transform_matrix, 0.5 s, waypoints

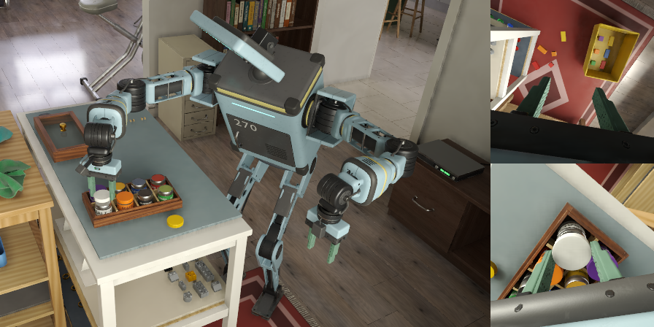R 679 -238 100, 1 1 -100, 32 -95 0, 52. L 549 435 117, 0 0 -100, 32 95 -1, 62. Base. Camera 1647 701 1072, -76 -37 -53, -48 87 9
right matrix: 0.948 0.317 0.010 0.679 0.317 -0.948 0.008 -0.238 0.012 -0.004 -1.000 0.100; gripper: 0.052
left matrix: -0.948 0.317 -0.005 0.549 0.317 0.948 -0.005 0.435 0.003 -0.006 -1.000 0.117; gripper: 0.062
base: 0.000 0.000 0.000

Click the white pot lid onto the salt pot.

right matrix: 0.949 0.317 0.000 0.679 0.317 -0.949 -0.003 -0.236 0.000 0.003 -1.000 0.081; gripper: 0.042
left matrix: -0.948 0.317 -0.004 0.549 0.317 0.948 -0.005 0.435 0.002 -0.006 -1.000 0.117
